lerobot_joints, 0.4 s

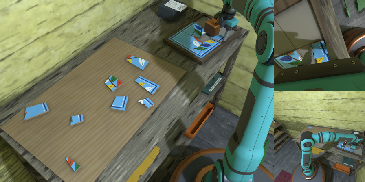R joints 48 10 100 0 70 -130, 517 -513 43, 0 0 -100, -99 14 0, 44. Camera 51 563 856, 47 -46 -76, -70 -72 0
{"j1.pos": 48.4, "j2.pos": 10.5, "j3.pos": 99.6, "j4.pos": 0.3, "j5.pos": 69.6, "j6.pos": -130.3, "grip.pos": 40}

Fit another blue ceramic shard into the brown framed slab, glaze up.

{"j1.pos": 48.5, "j2.pos": 10.3, "j3.pos": 100.4, "j4.pos": 0.3, "j5.pos": 69.0, "j6.pos": -130.4, "grip.pos": 36}
